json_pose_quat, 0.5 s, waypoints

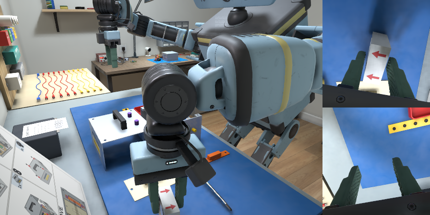R 547 -221 200, 0 0 -100, -1 100 0, 50. L 632 351 62, -1 0 -100, 97 -25 0, 34. Base. Camera 768 583 365, -44 -80 -40, -88 48 -1
{"right": {"position": [0.547, -0.221, 0.200], "rotation": [0.002, 0.003, -1.000, 0.002], "gripper": 0.050}, "left": {"position": [0.632, 0.351, 0.062], "rotation": [0.000, 0.792, 0.611, -0.004], "gripper": 0.034}, "base": [0.000, 0.000, 0.000]}

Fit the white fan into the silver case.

{"left": {"position": [0.631, 0.350, 0.073], "rotation": [0.000, 0.790, 0.613, -0.003], "gripper": 0.001}}
